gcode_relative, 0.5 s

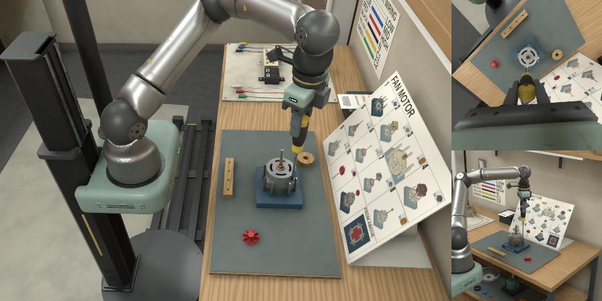R 466 -78 263, -2 2 -100, 56 83 0, 31. Base. Camera 342 -717 802, -5 72 -69, 100 5 -2

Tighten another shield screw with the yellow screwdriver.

G91 G1 X-0.1 Y-3.4 Z-0.2 A0.1 B0.2 C59.4 S21.7
